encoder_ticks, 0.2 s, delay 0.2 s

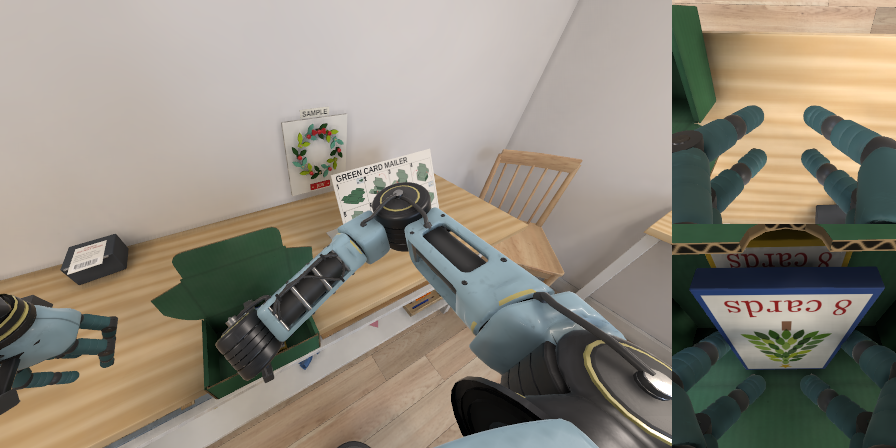R joints 89 16 -110 117 43 -85 22, 439 1 873, 61 -2 -79, 3 100 0, 73, tips 18 -43 131, 19 46 131, -19 20 128, -19 -22 129. L joints 95 66 -86 121 89 -91 -35, 435 246 989, 14 0 -99, 0 100 0, 27, tips 19 21 131, 19 -22 131, -19 -21 131, -19 22 131. Torso joints 671. Base. Camera 129 -38 1381, 68 -36 -64, -47 -88 0
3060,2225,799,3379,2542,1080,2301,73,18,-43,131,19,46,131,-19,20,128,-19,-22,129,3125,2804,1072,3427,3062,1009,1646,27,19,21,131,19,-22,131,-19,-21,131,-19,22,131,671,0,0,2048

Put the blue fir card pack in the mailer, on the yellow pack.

3038,2216,773,3362,2505,1092,2317,60,18,-42,131,19,44,131,-19,20,128,-19,-22,129,3124,2805,1072,3427,3063,1009,1645,27,19,21,131,19,-22,132,-19,-21,131,-19,22,131,671,0,0,2048
